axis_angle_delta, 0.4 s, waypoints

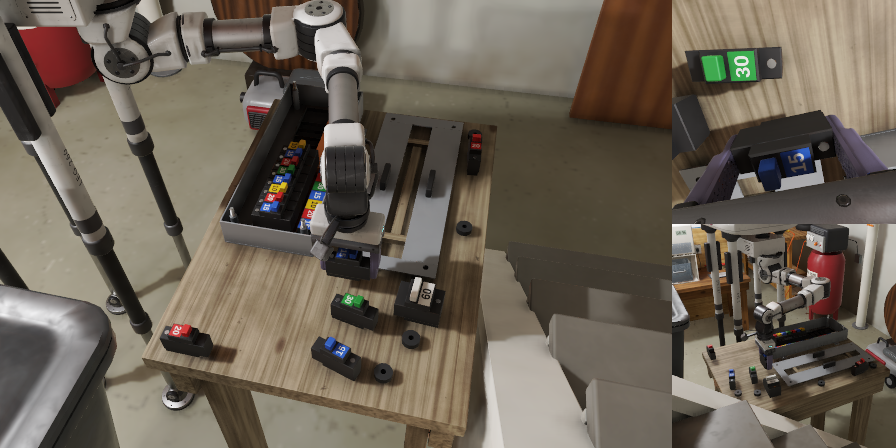R 664 -318 59, 1 0 -100, -98 18 -1, 75. Base. Camera 711 -937 856, -7 67 -74, 100 7 -4

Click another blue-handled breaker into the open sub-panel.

position: -2.0 5.6 6.5; rotation: 0.40 0.21 0.89 0.9; gripper: 6.5
base: 0.0 0.0 0.0
